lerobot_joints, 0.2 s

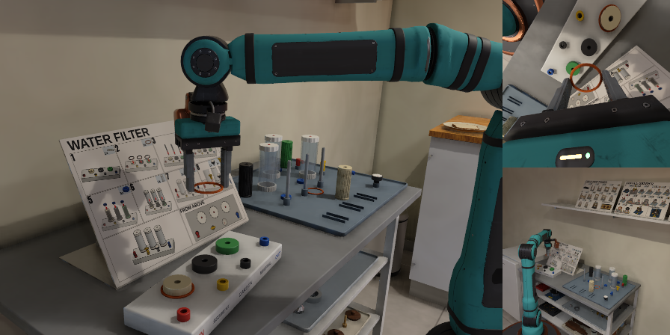R joints -34 -5 99 -1 86 64, 515 297 199, 1 -1 -100, 51 86 -1, 57. Camera 10 891 461, 54 -79 -28, -82 -57 4
{"j1.pos": -33.5, "j2.pos": -5.2, "j3.pos": 99.0, "j4.pos": -0.9, "j5.pos": 86.2, "j6.pos": 64.0, "grip.pos": 52}

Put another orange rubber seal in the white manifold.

{"j1.pos": -36.4, "j2.pos": -4.6, "j3.pos": 105.5, "j4.pos": -0.4, "j5.pos": 79.0, "j6.pos": 66.8, "grip.pos": 47}
